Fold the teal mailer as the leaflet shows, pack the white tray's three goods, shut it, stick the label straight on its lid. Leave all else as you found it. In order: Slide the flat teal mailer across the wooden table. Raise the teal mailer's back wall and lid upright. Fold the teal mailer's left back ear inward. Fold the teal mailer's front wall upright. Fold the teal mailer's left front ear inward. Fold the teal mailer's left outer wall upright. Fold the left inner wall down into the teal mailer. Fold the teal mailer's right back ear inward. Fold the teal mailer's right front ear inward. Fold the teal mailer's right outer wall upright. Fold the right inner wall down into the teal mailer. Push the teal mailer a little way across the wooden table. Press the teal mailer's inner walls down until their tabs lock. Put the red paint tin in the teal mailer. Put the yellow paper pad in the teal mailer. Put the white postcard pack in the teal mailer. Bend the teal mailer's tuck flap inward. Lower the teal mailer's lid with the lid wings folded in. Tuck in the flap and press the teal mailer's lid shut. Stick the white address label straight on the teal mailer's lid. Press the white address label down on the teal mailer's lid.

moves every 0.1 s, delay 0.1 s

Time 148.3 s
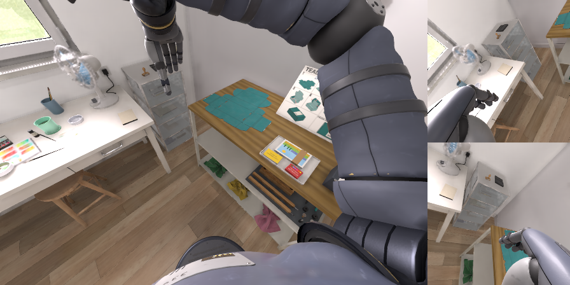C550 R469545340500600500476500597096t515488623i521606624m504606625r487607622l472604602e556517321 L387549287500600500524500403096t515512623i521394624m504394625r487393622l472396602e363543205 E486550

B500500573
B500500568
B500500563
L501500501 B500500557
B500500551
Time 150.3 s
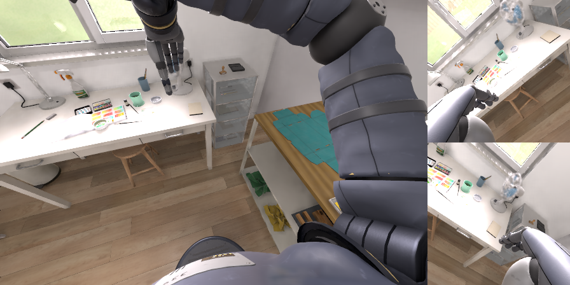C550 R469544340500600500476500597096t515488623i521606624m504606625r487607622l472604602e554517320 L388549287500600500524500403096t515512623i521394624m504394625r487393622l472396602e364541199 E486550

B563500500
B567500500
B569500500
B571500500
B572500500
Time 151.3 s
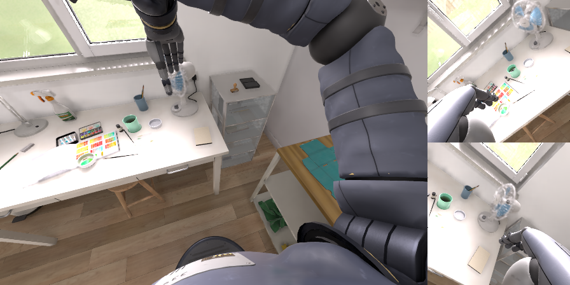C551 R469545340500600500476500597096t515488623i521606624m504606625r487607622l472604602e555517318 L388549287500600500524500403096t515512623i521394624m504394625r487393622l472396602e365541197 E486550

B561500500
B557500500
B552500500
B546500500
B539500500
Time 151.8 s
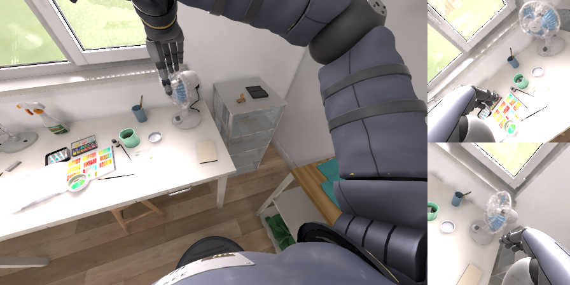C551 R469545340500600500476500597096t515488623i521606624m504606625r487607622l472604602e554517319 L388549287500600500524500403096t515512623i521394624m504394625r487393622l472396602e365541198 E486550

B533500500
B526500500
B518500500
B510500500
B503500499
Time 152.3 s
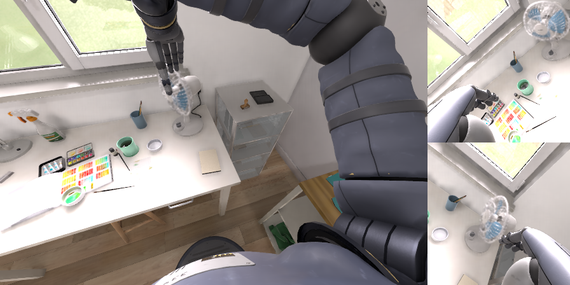C551 R469545340500600500476500597096t515488623i521606624m504606625r487607622l472604602e554517321 L388549287500600500524500403096t515512623i521394624m504394625r487393622l472396602e364541200 E486550

B500500495
B499500488
B500500480
B500500473
L501500503 B500500466
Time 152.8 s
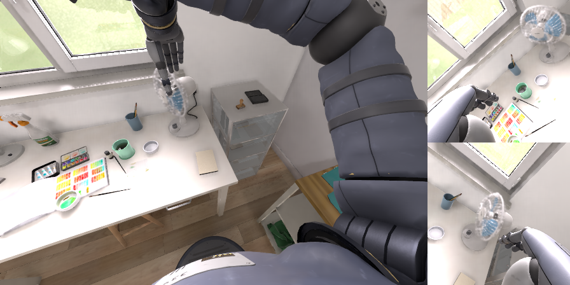C550 R469544340500600500476500597096t515488623i521606624m504606625r487607622l472604602e553517323 L388549287500600500524500403096t515512623i521394624m504394625r487393622l472396602e364541200 E486550

B500500460
R502499499 B500500454
B500500448
B500500442
L501500501 B500500437
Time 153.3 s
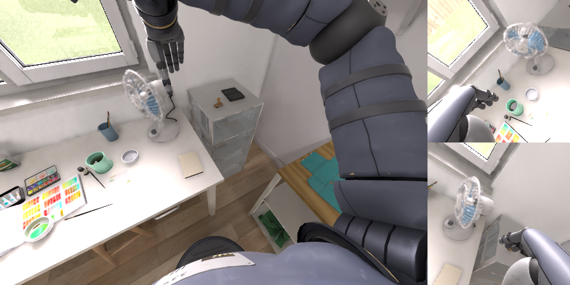C550 R469544340500600500476500597096t515488623i521606624m504606625r487607622l472604602e551517324 L388549288500600500524500403096t515512623i521394624m504394625r487393622l472396602e364540198 E486550

B500500432
R501500500 B500500428
B500500424
R501500500 B500500422
R501500500 B500500419
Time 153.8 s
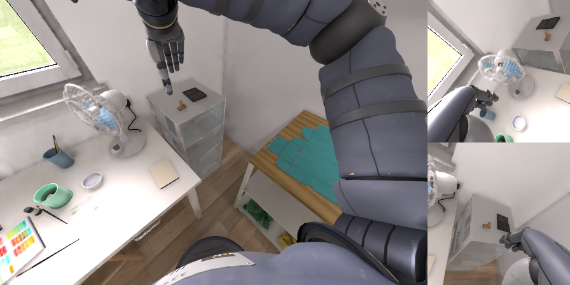C550 R469544340500600500476500597096t515488623i521606624m504606625r487607622l472604602e551517324 L388549288500600500524500403096t515512623i521394624m504394625r487393622l472396602e365540197 E486550

L501500501 B500500417
B500500415
B500500414
B500500414
B500500415
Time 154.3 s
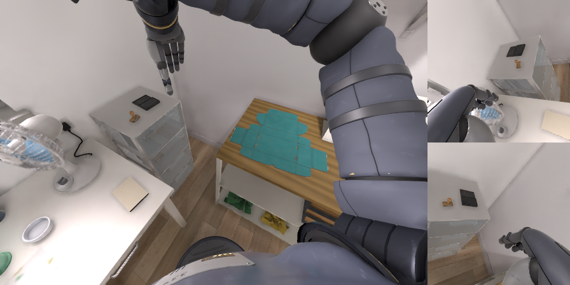C551 R470545340500600500476500597096t515488623i521606624m504606625r487607622l472604602e551517324 L388549288500600500524500403096t515512623i521394624m504394625r487393622l472396602e365540196 E486550

B500500416
B500500417
B500500419
B500500423
L500499499 B500500426
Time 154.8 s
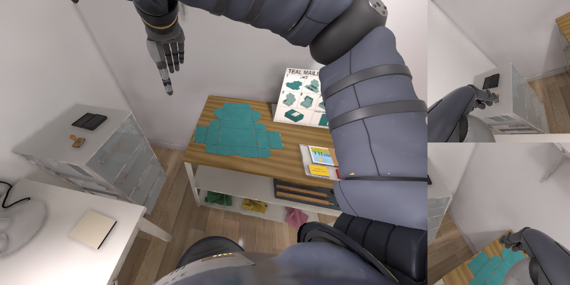C551 R470545340500600500476500597096t515488623i521606624m504606625r487607622l472604602e551517324 L388549288500600500524500403096t515512623i521394624m504394625r487393622l472396602e365540196 E486550

B500500430
B500500434
L500500499 B500500440
B500500445
B500500451
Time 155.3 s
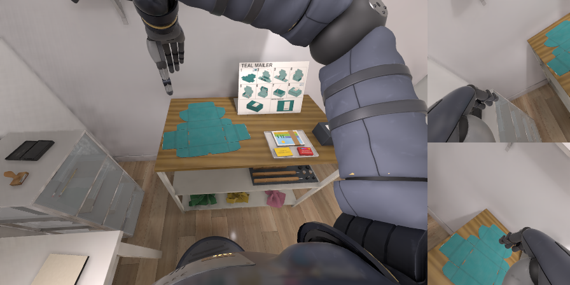C551 R469545340500600500476500597096t515488623i521606624m504606625r487607622l472604602e552517323 L388549288500600500524500403096t515512623i521394624m504394625r487393622l472396602e364540198 E486550

B500500457
B500500464
R499500499 B500500470
L499500499 B500500477
B500500484
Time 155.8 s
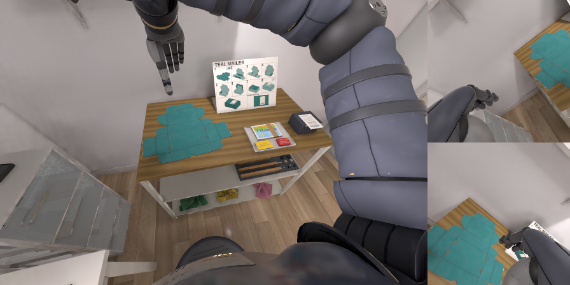C550 R469545340500600500476500597096t515488623i521606624m504606625r487607622l472604602e553517323 L388549288500600500524500403096t515512623i521394624m504394625r487393622l472396602e364540199 E486550

R499499500 L499500499 B500500491
hold
R499500499 L500500499
hold
hold
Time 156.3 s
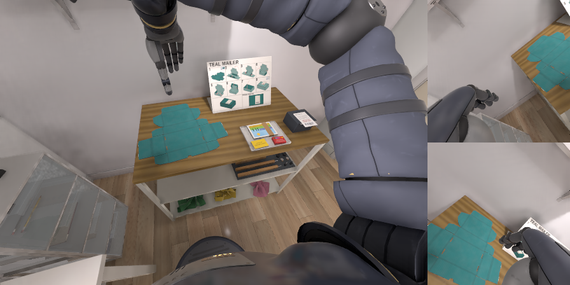C550 R469544340500600500476500597096t515488623i521606624m504606625r487607622l472604602e554517322 L388549287500600500524500403096t515512623i521394624m504394625r487393622l472396602e364541201 E486550

hold
hold
R498501499499500501500
R495503496497500504500
R491506493494499506500
R487508491492499509500e501507503
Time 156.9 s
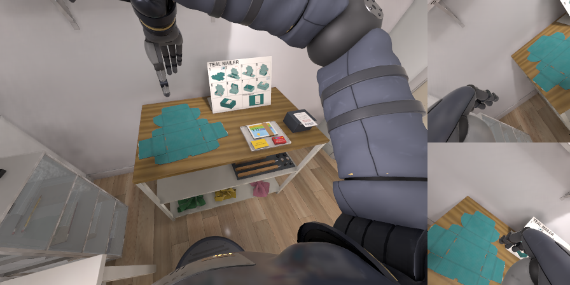C550 R467546339496600497476502597096t515488623i521606624m504606625r487607622l472604602e553518323 L388549287500600500524500403096t515512623i521394624m504394625r487393622l472396602e364541201 E486550

R483509488489499512500e502507503
R481510484486499514500e502512505
R478509480482500516500e502518507
R475507477479501518500e502519507
R474503474475502521500e503519506
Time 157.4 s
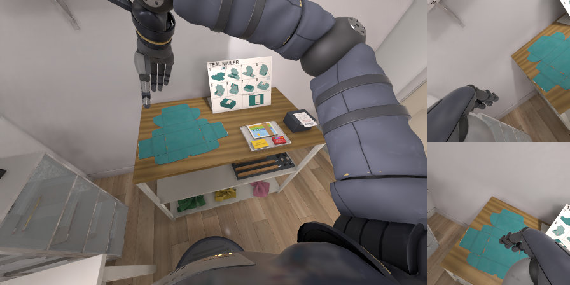C550 R456550329473592472472521594096t515488623i521606624m504606625r487607622l472604602e554524325 L388549287500600500524500403096t515512623i521394624m504394625r487393622l472396602e364541201 E486550

R474499472471503522500e504524507
R475493471467505523500e504527507
R476485473463506523500e504528506
R478478476459508524500e505529505
R482471482455509523500e507531504
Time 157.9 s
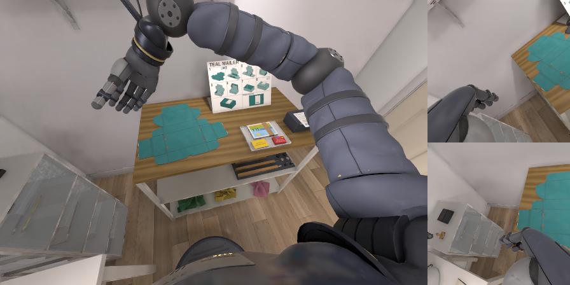C550 R441544313439543434463558572096t515488623i521606624m504606625r487607622l472604602e555536329 L388549287500600500524500403096t515512623i521394624m504394625r487393622l472396602e364541201 E486550

R487465490451509523500e507534503
R493461501447510522500e506537502 Le499502502
R500459515443510521500e508539500
R506461528441510520500e508538498 Le499501501
R511468542439510519500e509539496
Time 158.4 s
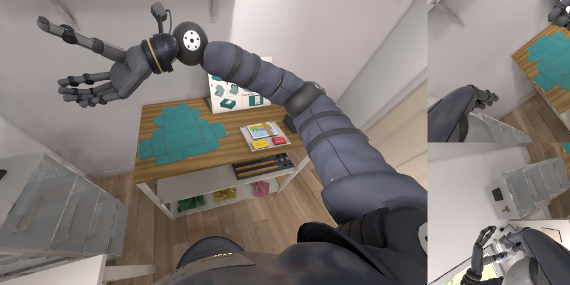C550 R436522314427452451441580509096t515488623i521606624m504606625r487607622l472604602e559555330 L388550287500600500524500403096t515512623i521394624m504394625r487393622l472396602e364543202 E486550

R518475553437509520500e507537495
R524484563437508520500
R528498570437508520500
R532510573439509521500
R534523572441510521500
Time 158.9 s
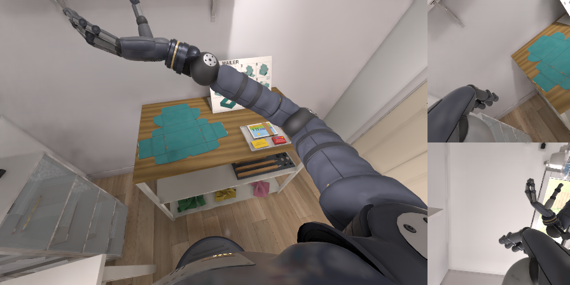C550 R448511349452424544416526452096t515488623i521606624m504606625r487607622l472604602e563572327 L388548287500600500524500403096t515512623i521394624m504394625r487393622l472396602e364541201 E486550

R536534568443511521500
R536544562445512520500
R535553553448513518500
R533561543450513516500
R531566532452513515500
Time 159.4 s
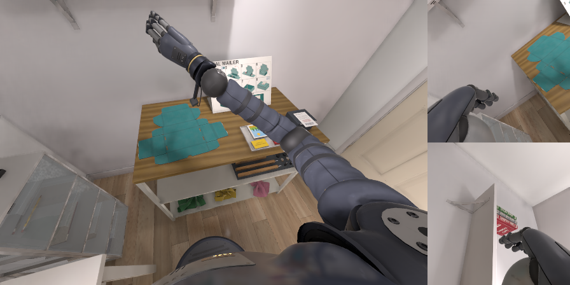C550 R468536384486492599413454483096t515488623i521606624m504606625r487607622l472604602e564586322 L388549287500600500524500403096t515512623i521394624m504394625r487393622l472396602e364541201 E486550

R529568521454514513500
R527568510456513510500
R525566501458512508500
R524562494461512506500
R524557489463512504500
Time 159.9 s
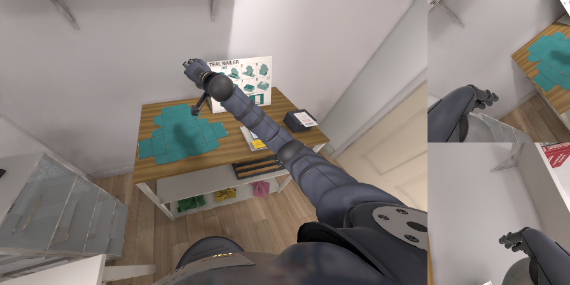C550 R484576391501567575427450546096t515488623i521606624m504606625r487607622l472604602e564596317 L388549287500600500524500403096t515512623i521394624m504394625r487393622l472396602e364541201 E486550

R525550486466511502500e496511493
R525542485469511501500e495510493
R526535486471510501500e496508495
R527528488474509500500e497506496
R527522491478508500500e497505497
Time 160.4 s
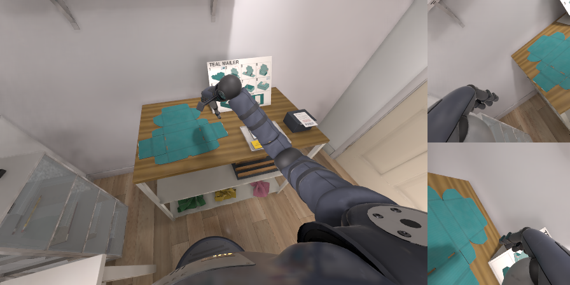C550 R498601382508597524441485580096t515488623i521606624m504606625r487607622l472604602e563601313 L388549287500600500524500403096t515512623i521394624m504394625r487393622l472396602e364541201 E486550

R526517493481507500500e497503497
R524514495484505500500e497502498
R519509497487504500500e497501499
R515507497490503500500e498501500
R510504498493502500500e499500500
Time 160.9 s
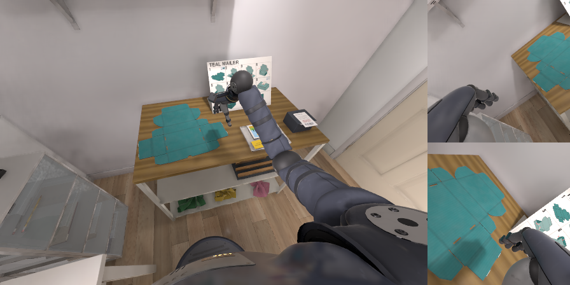C550 R510609377508599492450511586096t515488623i521606624m504606625r487607622l472604602e561604311 L388549287500600500524500403096t515512623i521394624m504394625r487393622l472396602e364541201 E486550

R506503498495501500500e499500500
R503501499
hold
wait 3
L499500501
L495500503501499499500
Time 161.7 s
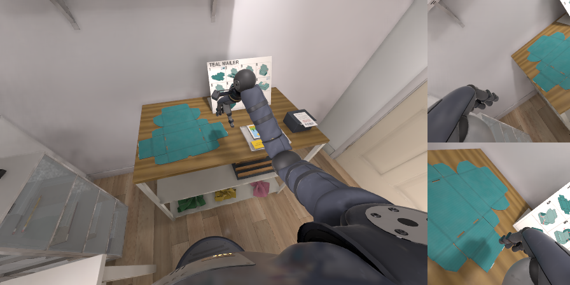C550 R512610376508599486451516586096t515488623i521606624m504606625r487607622l472604602e561604311 L388549287500600500524500403096t515512623i521394624m504394625r487393622l472396602e364541201 E486550

L490501507503498498500
L485503511504498497500
L479505515505497496500
L474507518506496495500
L471511522506496494500e496534517
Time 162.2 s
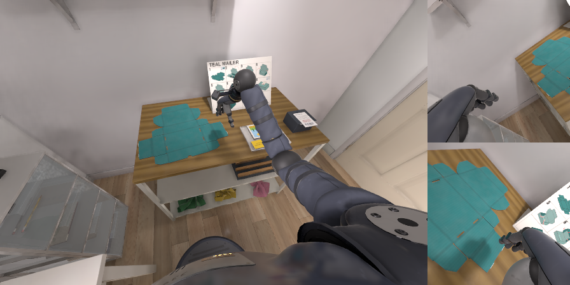C550 R512610376508599486451516586096t515488623i521606624m504606625r487607622l472604602e561604311 L382550292504600505527504404096t515512623i521394624m504394625r487393622l472396602e363548204 E486550

L470517526506495494500e498537520
L469523530505495494500e500538525
L470529533504495494500e504542530
L473536537502495494500e507542534
L479543541501495494500e511541538
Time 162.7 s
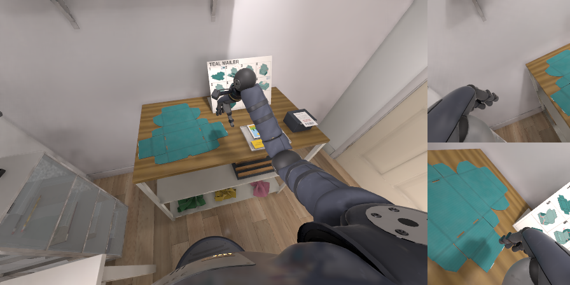C550 R512610376508599486451516586096t515488623i521606624m504606625r487607622l472604602e561604312 L366560307515597516536509407096t515512623i521394624m504394625r487393622l472396602e362567216 E486550

L486549545499497495500e515540541
L495553548497498497500e519537544
L505555550496499498500e523534546
L516555551495501499500e527530548
L526553551493503500500e531525548
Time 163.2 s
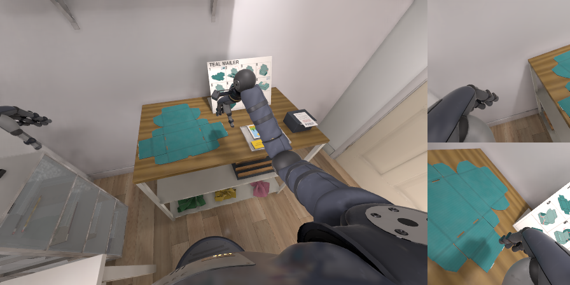C550 R512610376508599486451516586096t515488623i521606624m504606625r487607622l472604602e561604311 L361586331524596514541503409096t515512623i521394624m504394625r487393622l472396602e371587239 E486550

L534549549493505502500e534520547
L541544546493506504500e536515544
L545539542493507505500e536511541
L547532538493508506500e536507537
L547526534494508507500e535504533
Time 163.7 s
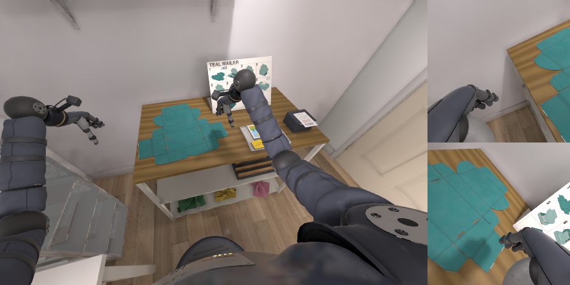C550 R512610376508599486451516586096t515488623i521606624m504606625r487607622l472604602e561604311 L379612356521598498533491406096t515512623i521394624m504394625r487393622l472396602e389597263 E486550

L545520529495508507500e532501528
L542516523496507507500e529501523
L536511518497506506500e525500519
L529508514498506505500e521499514
L521504510498505504500e516498510
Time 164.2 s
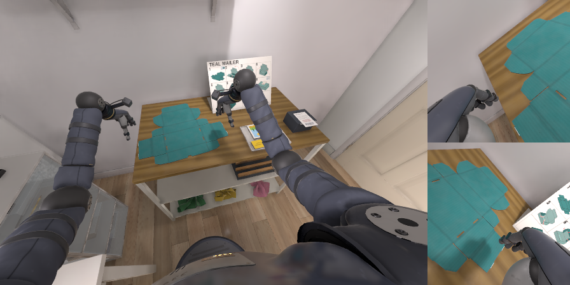C551 R512610376508599486451516586096t515488623i521606624m504606625r487607622l472604602e561604311 L401622370508599487521485403096t515512623i521394624m504394625r487393622l472396602e405597278 E486550

L514503506499503503500
L507502502
L501500500
hold
hold
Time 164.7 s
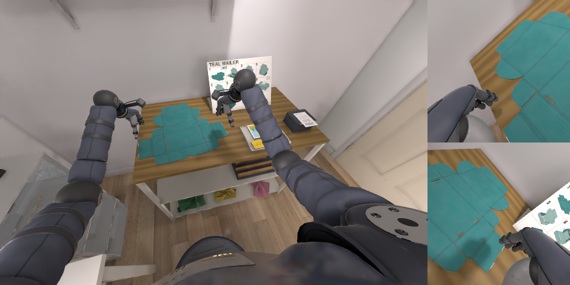C550 R512610376508599486451516586096t515488623i521606624m504606625r487607622l472604602e561604311 L408624373503599485516484403096t515512623i521394624m504394625r487393622l472396602e410597281 E486550

hold
R495513515 L500520500
R490526530 L501539500
R487533536 L501538500
R487533537 L500521501
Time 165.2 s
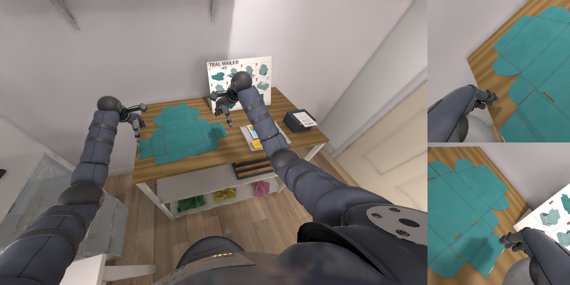C550 R510615383508599486451516586096t515488623i521606624m504606625r487607622l472604602e558603313 L408631373503599485517484403096t515512623i521394624m504394625r487393622l472396602e411600280 E486550

R488532536 L500508500
R488531535
R488530534
R488529533
R492520522
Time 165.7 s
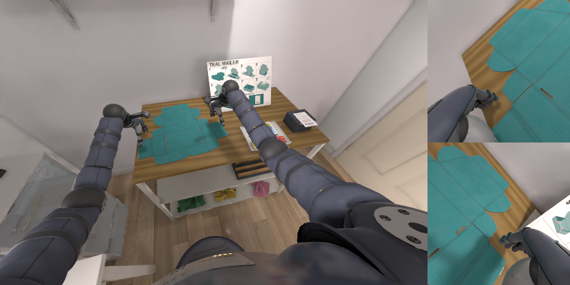C550 R504632401508599485451517586096t515488623i521606624m504606625r487607622l472604602e547594318 L408637373503599485517485403096t515512623i521394624m504394625r487393622l472396602e412601279 E486550

R496508509 L500500500
hold
hold
R501499500501500500500
hold
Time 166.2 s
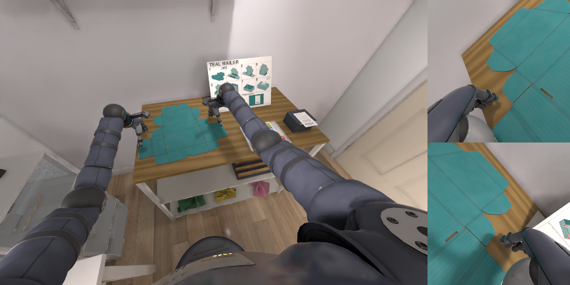C550 R501637407508599486451516586096t515488623i521606624m504606625r487607622l472604602e542589321 L408637373503599485517484403096t515512623i521394624m504394625r487393622l472396602e412601279 E486550

R500504500 L500504500
R500514499 L501514499
R500521498 L502521498
R499519497 L503519498
R498512495 L504511498
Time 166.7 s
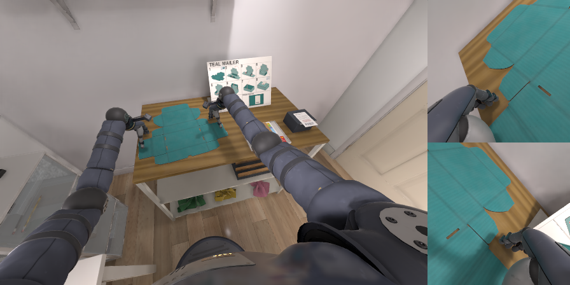C550 R502642407508599487451516586096t515488623i521606624m504606625r487607622l472604602e542590320 L408642373503599485517484403096t515512623i521394624m504394625r487393622l472396602e413603278 E486550

R498505492 L507505495
R500501486 L509501489
R506500475500501500500 L511500479
R512500466 L512500471499501500500
R515500459499502500500 L513500465499502500500
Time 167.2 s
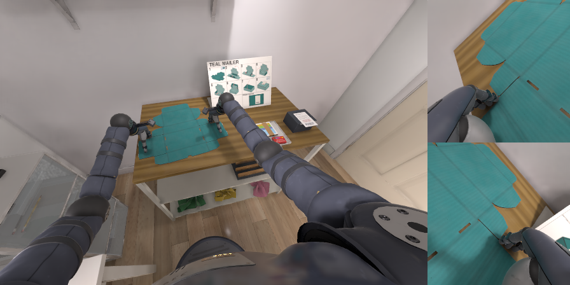C551 R502645400508599487451515586096t515488623i521606624m504607625r487607622l472604602e546599315 L412645368503599485517485403096t515512623i521394624m504393625r487393622l472396602e413608273 E486550

R515500458499502500500 L513500464500502500500
R514500461 L512501467500502500500
R513500465499501500500 L511501470499502500500
R513501466499502500500 L511500472
R513501466499502500500 L511500471499502499500
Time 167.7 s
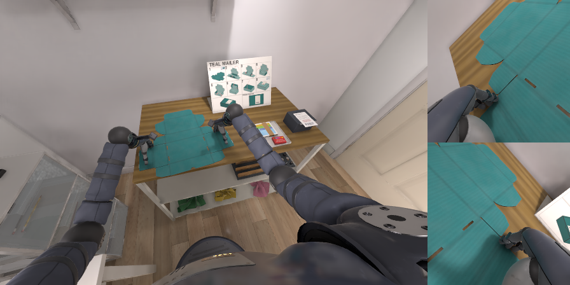C550 R509645380507599487454515588096t515488623i521606624m504607625r487607622l472604602e560615301 L419645351501599485513485402096t515512623i521394624m504393625r487393622l472396602e411618258 E486550

R513501466499502500500 L511500471
R512501466m500498501 L511500472499502500500
R512501467499501500500 L510501473
R511501470m500497501 L509501475500501500500m500501500
R509501477499501499500 L507500481500501500500
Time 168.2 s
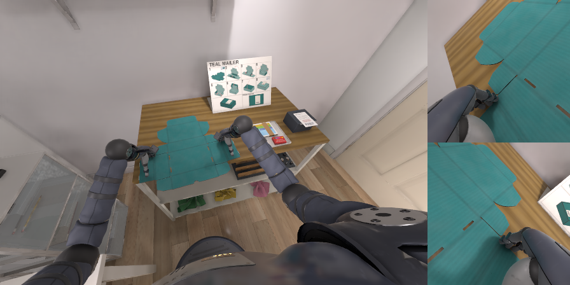C550 R516645361506599487457514589096t515488623i521606624m504608625r487607622l472604602e570622288 L424645335501599485511485402096t515512623i521394624m504393625r487393622l472396602e409623246 E486550

R506501486 L505500488499501500500
R502499495499501500500m501498500 L502498496
R501494502 L499494501
R501483506 L496484504
R499478505500499500500m500501500 L494478506500500498500
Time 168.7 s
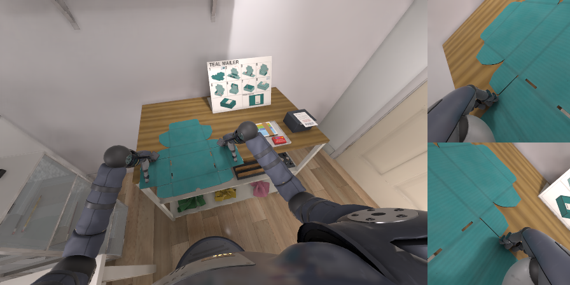C550 R519644355506599487458515590096t515488623i521606624m504605626r487607622l472604602e574623284 L426644330501599484509484402096t515512623i521394624m504394625r487393622l472396602e409624242 E486550

R492486499500497502500 L493480509501499495500
R480496490500494506500 L491487513501497490500
R464502478500488510500 L487492519502494482500
R451505470501484514500 L485494523503491474500
R444506466502483516500 L484496524504489468500
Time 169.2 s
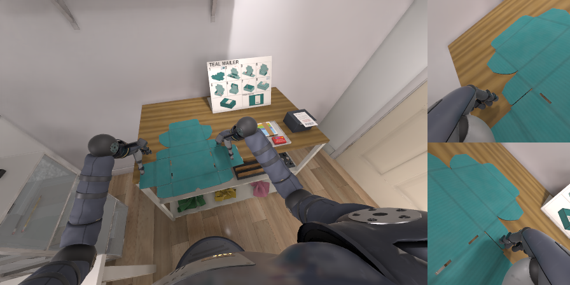C550 R510638351500599487448511585096t515488623i521606624m505606626r487607622l472604602e571624285 L422636336517598486511484402096t515512623i521394624m504394625r487393622l472396602e408622248 E486550

R449505469501485515500 L483498526504488462500
R466504479501489510500 L482500530505486455500
R483503490500494505500 L481503534506483450500
R494502496 L483505537506482447500e510493520
R499500499500500501500 L486505532505484455500e504491519
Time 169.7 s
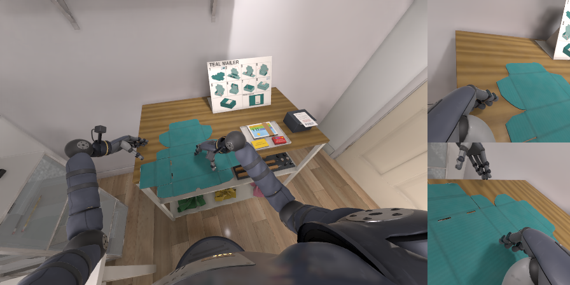C550 R488641339482598487429497570096t515488623i521606624m505606626r487607622l472604602e565628278 L416633352581559505522479405096t515512623i521394624m504394625r487393622l472396602e414621256 E486550

L492503517503491475500
L498501504
hold
hold
R500500501
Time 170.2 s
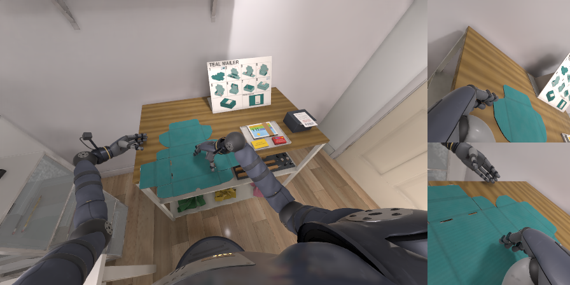C550 R488641338482597487429496570096t515488623i521606624m505606626r487607622l472604602e565628277 L412633361596520520525474407096t515512623i521394624m504394625r487393622l472396602e415618261 E486550

hold
L500500500 B494500500
B484500500
B478500500
B483500500
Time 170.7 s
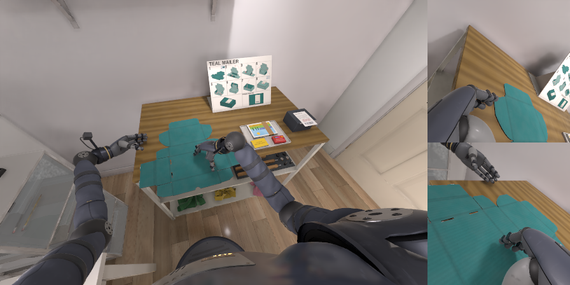C551 R488641338482597486429497571096t515488623i521606624m505606626r487607622l472604602e566628276 L413634361596520520525473407096t515512623i521394624m504394625r487393622l472396602e415618260 E486550

hold
hold
hold
hold
hold
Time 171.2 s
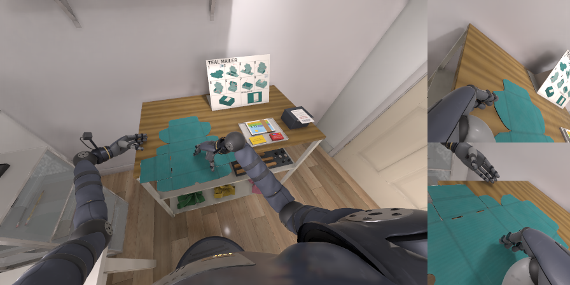C551 R488641338482597486429496571096t515488623i521606624m505606626r487607622l472604602e566628276 L413634361596520520525474407096t515512623i521394624m504394625r487393622l472396602e415618260 E486550

hold
hold
hold
R499509501
R499516500 L499499499
